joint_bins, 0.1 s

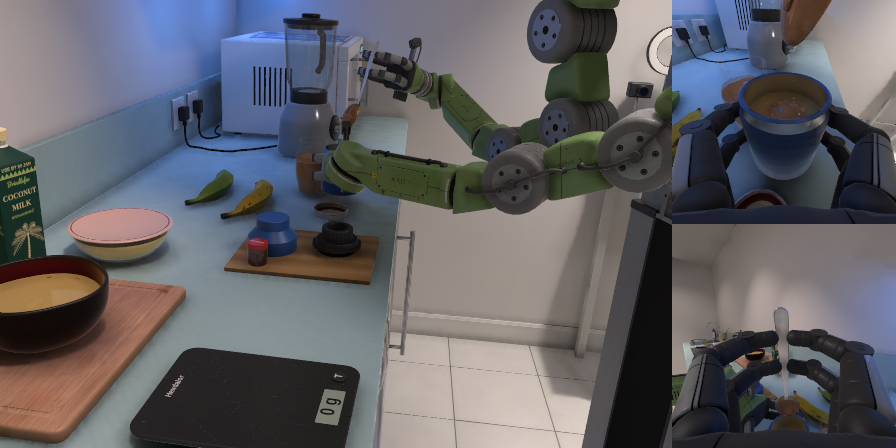R joints 80 -19 70 60 154 -121 67, 367 -485 301, 86 42 30, 45 -89 -2, 7, tips 18 -12 130, 18 11 130, -18 10 131, -18 -11 131. L joints -47 36 18 36 88 -63 28, 422 -456 79, -16 -95 -27, -99 17 0, 76, tips 19 46 146, 18 -46 146, -18 -47 147, -18 48 147. Torso joints 715. Base. Camera 745 843 437, -22 -91 -34, -97 22 4

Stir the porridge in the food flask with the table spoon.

128 129 120 124 130 122 122 0 128 128 128 128 128 128 128 128 128 128 128 128 128 128 128 128 128 128 128 124 128 128 128 128 128 128 128 128 128 128 128 128 128 128 128 128
